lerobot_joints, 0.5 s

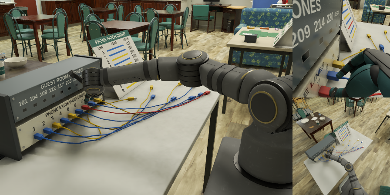R joints 40 87 75 60 47 -72 -35, 697 -200 907, 64 -8 -76, -14 -99 -1, 11, tips 10 23 104, 13 56 105, 6 37 54. Torso joints 570. Base. Camera 113 560 1312, 38 -84 -39, -91 -41 0
{"j1.pos": 40.1, "j2.pos": 86.6, "j3.pos": 74.8, "j4.pos": 59.9, "j5.pos": 47.1, "j6.pos": -71.6, "j7.pos": -34.9, "grip.pos": 13, "thumb_x.pos": 9.7, "thumb_y.pos": 23.1, "thumb_z.pos": 103.8, "index_x.pos": 12.7, "index_y.pos": 55.8, "index_z.pos": 105.5, "middle_x.pos": 5.9, "middle_y.pos": 36.8, "middle_z.pos": 54.4, "t1.pos": 569.6, "forward.pos": 0.0, "left.pos": 0.0, "turn_left.pos": 0.0}

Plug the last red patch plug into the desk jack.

{"j1.pos": 59.7, "j2.pos": 80.2, "j3.pos": 78.6, "j4.pos": 92.6, "j5.pos": 46.6, "j6.pos": -81.4, "j7.pos": -27.2, "grip.pos": 17, "thumb_x.pos": 12.3, "thumb_y.pos": 21.2, "thumb_z.pos": 104.8, "index_x.pos": 12.6, "index_y.pos": 57.3, "index_z.pos": 105.5, "middle_x.pos": 5.0, "middle_y.pos": 36.7, "middle_z.pos": 59.1, "t1.pos": 571.4, "forward.pos": -0.1, "left.pos": -0.2, "turn_left.pos": 0.0}
